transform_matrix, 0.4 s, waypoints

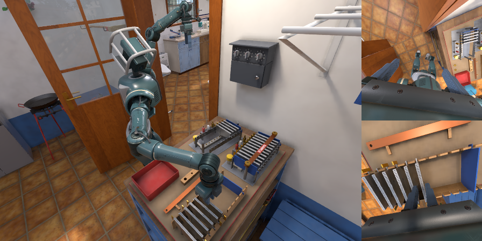R 304 -711 1020, 1 1 -100, 82 57 1, 19. L 396 131 1448, 0 0 -100, 0 -100 0, 110. Base. Camera 193 -1086 1683, 7 82 -57, 99 -14 -9
right matrix: -0.569 0.822 0.006 0.304 0.822 0.569 0.007 -0.711 0.002 0.009 -1.000 1.020; gripper: 0.019
left matrix: 1.000 0.001 0.001 0.396 0.001 -1.000 -0.001 0.131 0.001 0.001 -1.000 1.448; gripper: 0.110
base: 0.000 0.000 0.000

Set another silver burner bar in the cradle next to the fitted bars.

right matrix: -0.569 0.822 0.005 0.307 0.822 0.569 0.007 -0.713 0.003 0.008 -1.000 0.984
